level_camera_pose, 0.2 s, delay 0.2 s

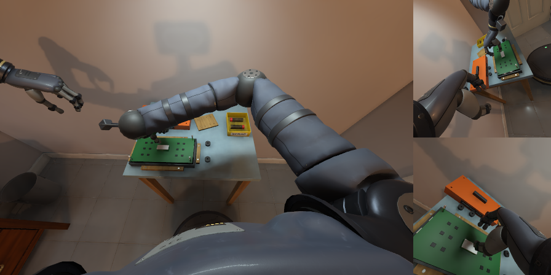R -191 461 332, 0 100 0, 4 0 100, 36, tips 14 21 125, 24 72 126, 6 72 126, -10 40 62, -21 39 58. L -475 330 354, 0 100 1, -95 0 -31, 38, tips 15 -21 124, 23 -73 126, 6 -73 125, -10 -40 66, -21 -39 60. Base. Head -14 55. Camera 563, 0 82 57, 100 0 0
R452615333500600500504500600036t500500500i500500500m500500500r500500500l500500500 L381583339500600501405500469038t500500500i500500500m500500500r500500500l500500500 B500500500 E500500

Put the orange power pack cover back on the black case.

R447613361500600500504500600036r500500503l500500501 Ll500500499
